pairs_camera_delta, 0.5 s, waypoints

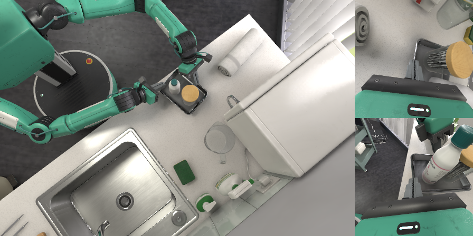R -70 -148 1146, 67 -39 63, 72 57 -41, 2. L 83 -163 1147, 25 65 71, -63 67 -39, 2. Camera 1162, 0 -14 -99

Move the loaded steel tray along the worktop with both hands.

R: position x=+4 y=+0 z=+26 rotation rx=-0.6 ry=-0.2 rz=-0.7 grip=-2 | L: position x=+4 y=+0 z=+25 rotation rx=-0.1 ry=-0.2 rz=-0.7 grip=-2
